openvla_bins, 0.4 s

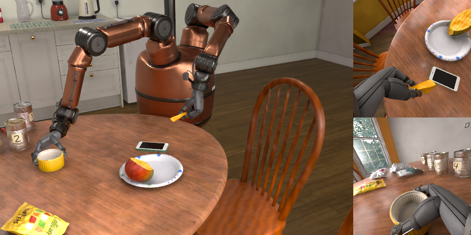R -443 140 1312, 41 74 -53, -89 21 -40, 81, tips 13 -9 103, 18 91 103, 3 88 105, -10 87 102. L 23 -10 1433, -73 54 42, -52 -84 17, 1, tips 12 -29 106, 13 -48 107, 5 -36 61, -8 -34 54. Camera 665, -2 -92 -39

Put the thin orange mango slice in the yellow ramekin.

131 122 127 128 126 127 222 128 130 128 127 126 129 128 126 128 128 126 128 126 124 126 118 139 130 0 128 128 128 128 128 128 128 128 128 128 128 128
